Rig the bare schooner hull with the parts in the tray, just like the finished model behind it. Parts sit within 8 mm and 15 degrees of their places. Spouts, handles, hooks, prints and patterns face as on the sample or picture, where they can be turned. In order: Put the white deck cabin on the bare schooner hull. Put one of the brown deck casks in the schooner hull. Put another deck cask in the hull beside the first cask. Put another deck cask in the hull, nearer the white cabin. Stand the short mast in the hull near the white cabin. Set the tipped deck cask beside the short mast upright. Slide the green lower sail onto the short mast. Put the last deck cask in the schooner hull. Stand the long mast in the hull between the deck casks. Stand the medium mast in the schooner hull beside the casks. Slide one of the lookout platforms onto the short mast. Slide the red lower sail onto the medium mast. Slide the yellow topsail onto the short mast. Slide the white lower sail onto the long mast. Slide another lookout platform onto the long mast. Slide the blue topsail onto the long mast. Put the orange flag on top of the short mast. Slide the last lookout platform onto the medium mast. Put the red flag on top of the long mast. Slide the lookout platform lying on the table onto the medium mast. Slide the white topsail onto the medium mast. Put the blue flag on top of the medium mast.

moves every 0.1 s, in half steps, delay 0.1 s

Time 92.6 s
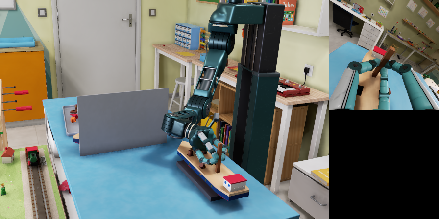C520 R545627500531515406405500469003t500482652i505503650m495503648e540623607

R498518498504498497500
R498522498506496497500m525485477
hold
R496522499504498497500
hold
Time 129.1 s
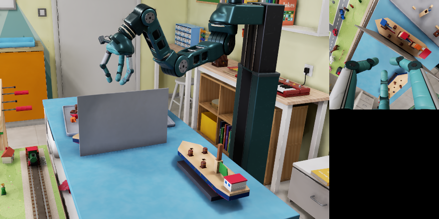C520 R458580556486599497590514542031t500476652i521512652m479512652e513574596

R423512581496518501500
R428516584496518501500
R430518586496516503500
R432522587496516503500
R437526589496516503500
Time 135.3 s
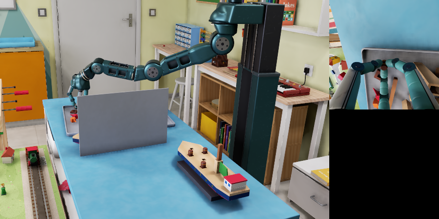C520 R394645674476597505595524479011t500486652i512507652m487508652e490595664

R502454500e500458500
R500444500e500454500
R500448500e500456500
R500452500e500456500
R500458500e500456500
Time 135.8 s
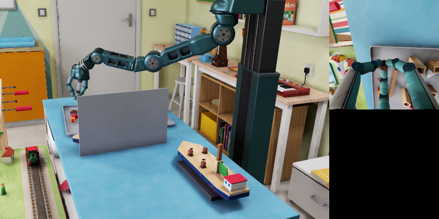C520 R394633674476597505595524479011t500486652i512507652m487508652e490586664

R500458500i488494494e500458500
R500458500e500458500
R500456500i488494494e500458500
R500460500i488494493e500458500
R500458500i487494493e500458500
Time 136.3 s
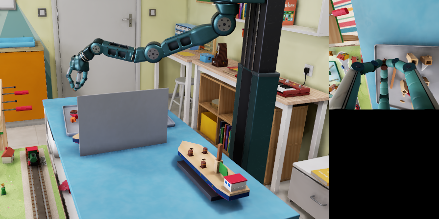C520 R394622674476597505595524479012t500486652i512507652m487508652e490575664

R500458500i487494493e500458500
R500458500i488495494e500458500
R502460500i488495494m514491492e500460500
R502458500i488495494e500458500
R500458500i487495494e500456500
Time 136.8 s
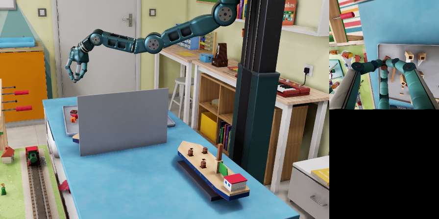C520 R394611674476597505595524479011t500486652i512507652m487507652e490564664

R500458500i487495493e500456500
R500462500i487495493e500456500
R500472500i487495493e500460500
R500486500i487495493e500476500
Ri487495493
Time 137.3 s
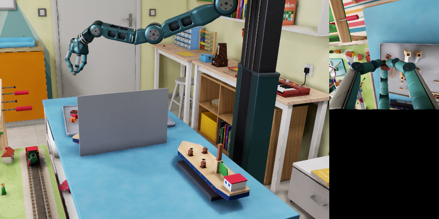C520 R394602674476597505595524479011t500486652i512507652m487507652e490553664

Ri487495493
Ri487495493
Ri487495493
Ri487495493
R501496496498500500500i487495493
R503492491496502501500i487495493
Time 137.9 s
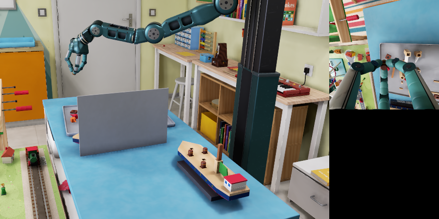C520 R394602674476597505595524479011t500486652i512507652m487507652e490552664

R508486476490506500500i487495493
R513482459480510502500i487495493
R518478432468514504500i487495493
R520474407459518507500i487495493
R520468387449520509500i487495493
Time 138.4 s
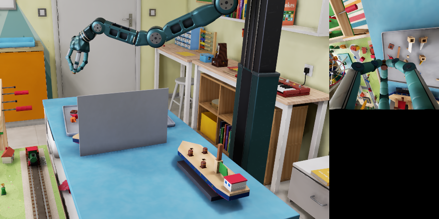C520 R397598663474596490592522467011t500486652i512507652m487507652e493557662

R521464378445520510500i487495493
R527464377444518504500i487495493
R534464376443518498500i487495493
R543466378442516492500i487495493
R550468381443516488500i487495493m513491491
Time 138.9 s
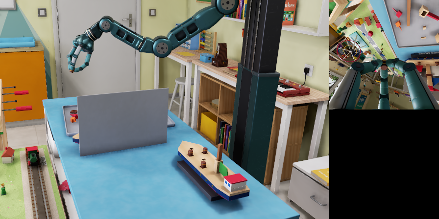C520 R404589630465580452583503445011t500486652i512507652m487507652e499567655

R556468384444516482500i487495493m513491491
R561468385445516477500i487495494m513491492
R567470386448516471500t499509495i487495493m513492492
R572472390449516466500t499509495i487495493m513492492
R576474391450516462500t499509495i487495493m513491492
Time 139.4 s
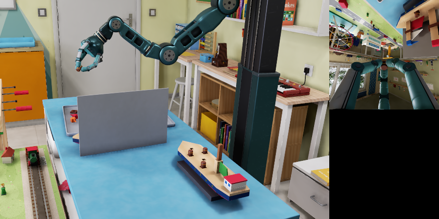C520 R419580600468556424571461441011t500486652i512507652m488507651e506573647

R578478392454518458500i487495493m513492492
R580480394455518455500t499509496i487495494m513492493
R585484395457520451500i487495494m513492493
R587488397460522446500i487495494m512492493
R589492395463526444500i487495493m512492493
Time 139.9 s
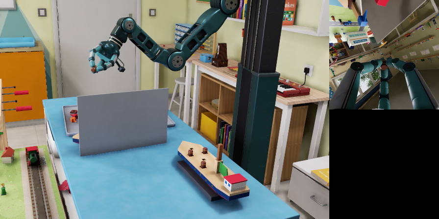C520 R440574572470534411537418457012t500486652i512507652m488507651e513578638

R589498395465528441500t499510495i487495493m512492493
R589502395467530439500t499510495i487495493m512492493
R587508397470532434500t499510495i487495493m512492493
R584514402472534434500t499510495i487495493m512492493
R581522406474534434500t499510495i487495493m512492493
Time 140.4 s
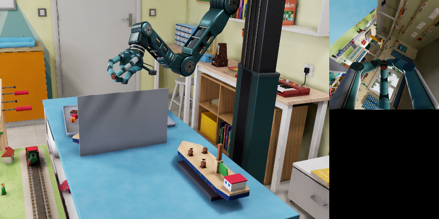C520 R463575545462525411478404482012t500486652i512507652m488507651e523581627

R579530410477536431500t499510495i487495493m512492493
R579538419483536430500t499510495i487495493m512492493
R580546427489534429500t499510495i487495493m512492493
R584554434493534428500t499510495i487495493m511492493
R587560442499534429500t499510495i487494493m511492493
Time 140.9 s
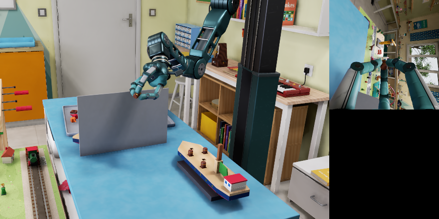C520 R486586521454541422422439514011t500485652i512507652m488507651e534581616

R591564451505534428500t499510495i487494493m511492493
R596568458513532426500t499510495i487494493m511492493
R602570467520530429500t499510495i488494493m511492493
R606572477526528432500i488494493m511492493
R610570488531526433500t499511495i488494493m511492494
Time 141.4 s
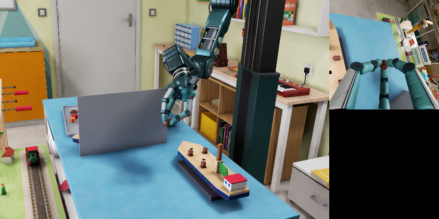C520 R512605512470576442407491536011t500485652i512507652m488507651e541579608

R611566498537526434500t499511495i488494493m510492494
R613562506542524438500i488494493m510492494
R611554508543524444500t499511495m510492494
R599546507538522452500m510492494
R579540500530520462500m510491494
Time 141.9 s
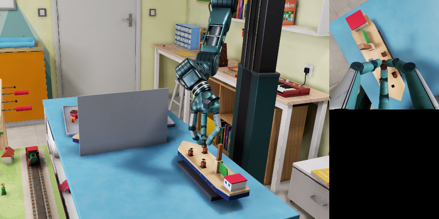C520 R539620513504596472419519556011t500485652i512507652m488507651e545574601

R552532495520516474500i488494494m510491494
R526524497510510486500m510491494
R508514501503504493500m510491494
R500506502m510491494
Rm509491494
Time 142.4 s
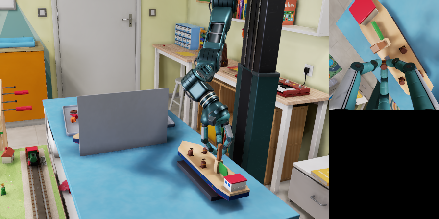C520 R549626513518597484429524566011t500485652i512507652m488507651e547569596

Rm509491494
Rm509491494
R500514498502500502500m509491494
R500536498507500503500m509491494
R500540500507500503500m509491494
R498528500m509491494
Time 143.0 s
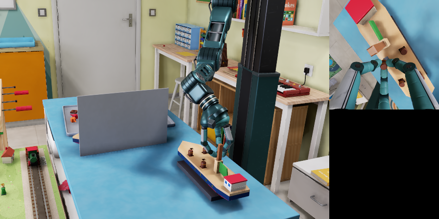C520 R549629513517597486429522566012t500485652i512507652m488507651e546567595

R498516500500500502500t500512494i488492493m509491494
R500512500i489492493m509491494
R500508500i489492493m509491494
Rt500511494i489492493m509491494
Ri489492493m508491494
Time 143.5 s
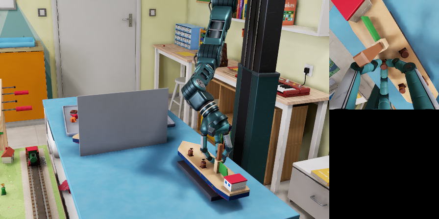C520 R549634513516598487428521567011t500485652i512507652m489507651e546564592

R500504500i489492494m508491495
Ri489492494m508491495
R500498500i489492494m508491495
R500490500i489492494m508491495
R500488498i489491494m508491495
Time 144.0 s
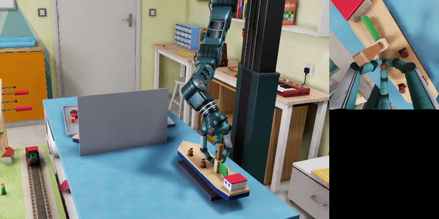C520 R548634513516598487428520567012t500485652i512507652m489507651e546565593

Ri489491494m508491495
Ri489491493m508491494
Ri489491493m508491495
Ri489491493m508491495
Ri489491494m508491495
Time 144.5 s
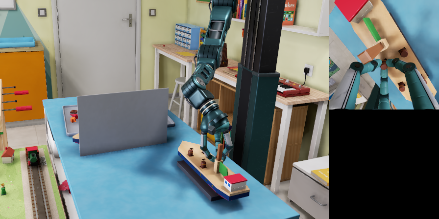C520 R548633513516598487428520567011t500485652i512507652m489507651e546565593

Ri489491493m508491494
R500500502500500502500i489491493m508491494
R503500504i489491493m508491495
R503504504i490491493m507491495
R500508502i490491493m507491495
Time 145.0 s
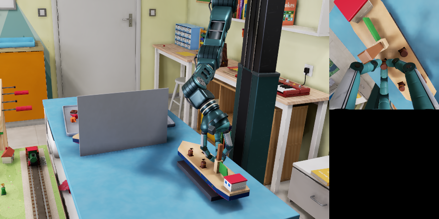C520 R549633513515598487428520567011t500485652i512507652m489507651e547565594

R500512500i490491494m507491495
R500510500i490490494m507491495
Ri490490494m507491495
Ri490490494m507491495
Ri490490494m507491495
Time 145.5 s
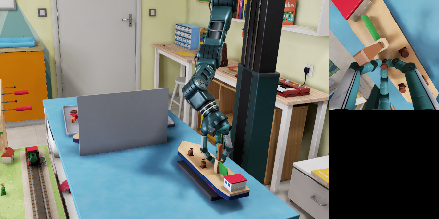C520 R549634513515598487428520567011t500485652i512507652m489507651e547565593

Ri490490494m507491495
R500502500i490490494m507491495
R500498502i490490494m507491495
R498494502i490490493m507491495
R498492502i490490493m507491495
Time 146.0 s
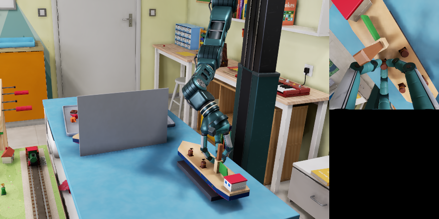C520 R549634513515598487428520567012t500485652i512507652m489507651e547565593

Ri490490493m507491495
R498502502i490490493m507491495
R498508500i490490493m507491495
R500510500i490490493m507491495
R500510500i490490493m507491495
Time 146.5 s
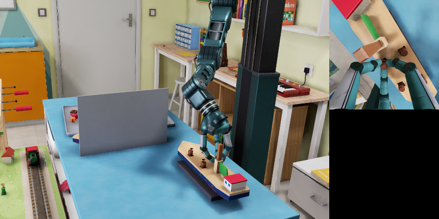C520 R548634514515598487428520567011t500485652i512507652m489507651e547566594

Ri491489493m506491495
R500502500i491489493m506491495
Ri491489493m506491495
Ri491489494m506491496
Ri491489494m506491496
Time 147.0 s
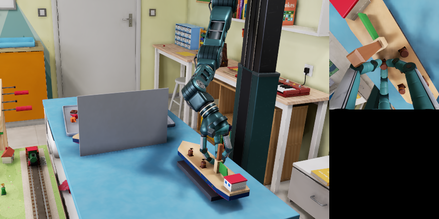C520 R548635513515598487428520567012t500485652i512507652m489507651e546565593

Ri491489494m506491496
R500500502t500512494i491489493m506491495
Ri491489493m506491495
Ri491489494m506491496
Ri491489494m506491496
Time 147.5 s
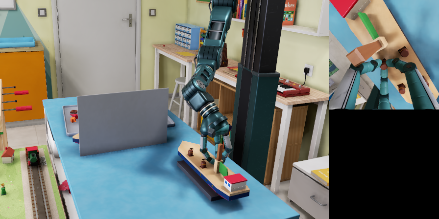C520 R548635514515598487428520567012t500485652i512507652m488507651e547566594

Ri491489494m506491496
Rt500511495i491491494m506493496
Rt500505497i496495497m503496498
Rt500499500i500500501m499500500
Ri501500500
Rt500499500i502501500m499501500
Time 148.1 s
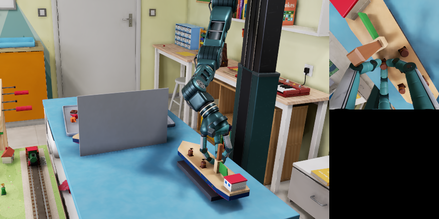C520 R548635514515598487428520567014t500483652i513507652m487507652e547566594

Rt500499500i502501500m498501500
Rt500498500i502501500m498501500
Ri503501500
hold
hold
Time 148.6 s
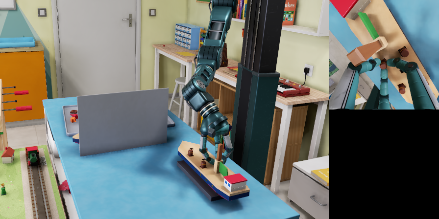C520 R548635514515598487428520567019t500481652i515508652m485508652e547566594

Rt500501500i502501501
R500494500
R500482500
R500472500t500499500m499501500
R500466500m498501500
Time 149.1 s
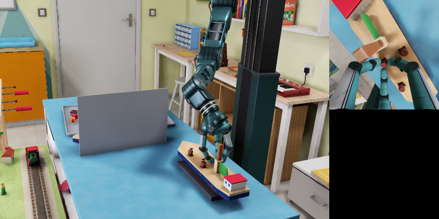C520 R548632514515598487428520567020t500482652i517510652m485509652e547567595

R500472502
R500486502t500499500m498501501
hold
hold
R501490508500502500500t500496500i503502500m497502500
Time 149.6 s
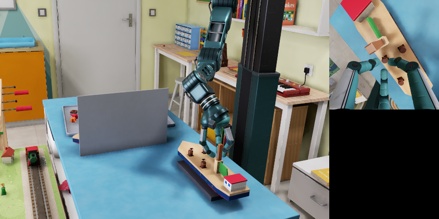C520 R548629514515598487428520567023t500480652i517510652m483510653e547568596

R501482518500506500500i504502500
R499480531500510500500
R499486541502512500500
R501492553502514500500
R500496559502516500500
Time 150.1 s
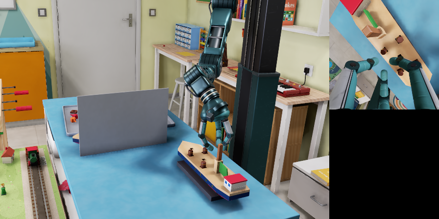C520 R548625521514598487433519572030t500476652i520512652m480512652e549576602

R500500567504520499500
R499500575504522501500
R499504584504524501500
R498506592504524501500
R493506599504526499500
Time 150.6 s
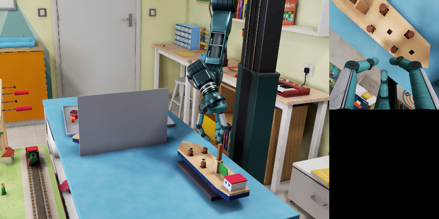C520 R548625540511598487448517584030t500476652i520512652m480512652e553590619

R491506605504528499500
R487506610506530499500
R483506611506530501500
R479508611506530501500
R478508612504528501500
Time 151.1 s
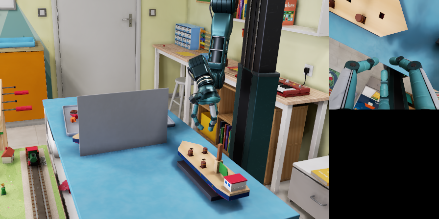C520 R545627567508599487471514595030t500476652i520512652m480512652e560600643

R473508611504528501500
R469508609504528499500
R465508608506526499500
R464508606506526501500
R460506603506526501500
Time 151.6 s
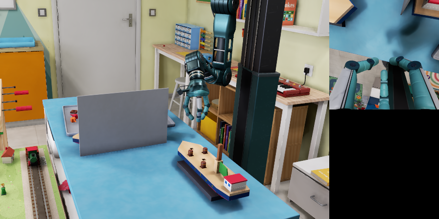C520 R538628596506599489496511599030t500476652i520512652m480512652e571601664

R457506599504524501500
R454508596504522501500
R455508589504522501500
R452508586504522501500
R450506584506522501500
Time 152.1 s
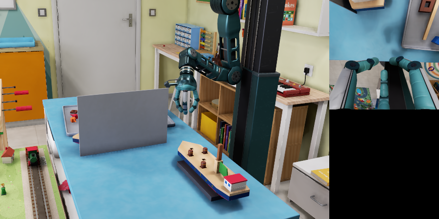C520 R527630621503599490518509598030t500476652i520512652m480512652e584600668

R446506585506522501500
R439506588504522501500
R433508589504522501500
R427508592504522501500
R425506591506524501500
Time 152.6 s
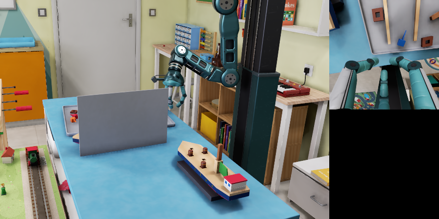C520 R513632643501600493537506593030t500476652i520512652m480512652e581601660

R423506589506524501500
R420506586506524499500
R417504582504524501500
R417504580504524501500
R417506578504524501500
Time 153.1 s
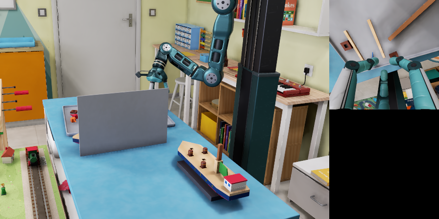C520 R493633666500600496556503583030t500476652i520512652m480512652e562601662

R414506574504524501500
R414508573504522501500
R419514569504522501500
R428522562504520501500
R449530544504516501500
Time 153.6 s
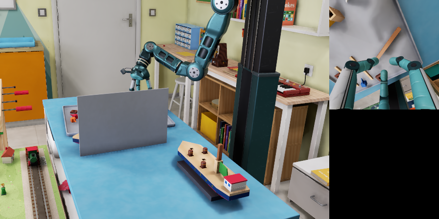C520 R471636685500600499572501569030t500476652i520512652m480512652e543597671

R472532523502508502500
R490522510502504502500
R498508502
hold
hold
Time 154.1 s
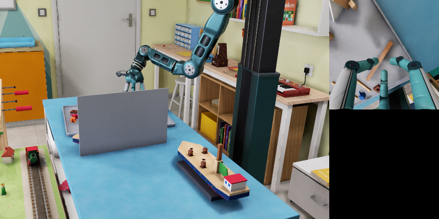C520 R466641690500600500576500565030t500476652i520512652m480512652e538595674

hold
hold
R500500498
R498500498
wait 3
R500514500498500500500
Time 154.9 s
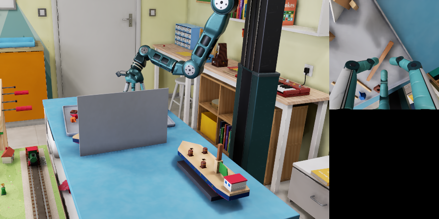C520 R466641689500600501576500565030t500476652i520512652m480512652e538595674

R500530498
R500538498
R500534500
R500528500
R500518500
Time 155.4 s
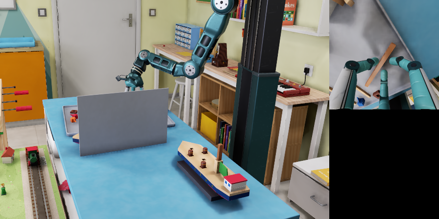C520 R466648689500600500576500565030t500476652i520512652m480512652e539595674

R500510500
hold
Rm499500500
hold
Rt500510500i491495500m509495500
Rt500516499i492495501m508495501
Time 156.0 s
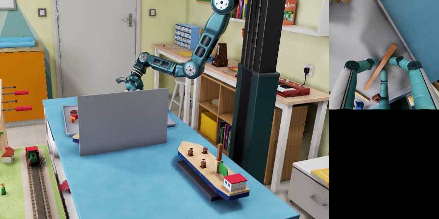C520 R466650689500600500576500565030t500476652i520512652m480512652e539595674

Ri494496501m506496501
Rt500517496i501500502m499500502
Rt500519494i503500502m497500502
Rt500519493i504500502m496500502
R502508500i504499501m496499501
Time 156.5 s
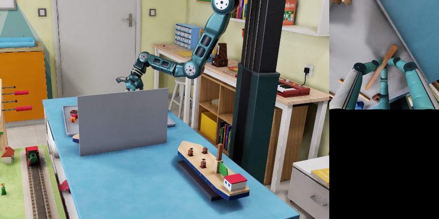C520 R465649689499600500576501565017t500487655i516509655m484509654e539595674

hold
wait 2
R502494500
R502474500
R498444490501498504500
R494422479501496508500
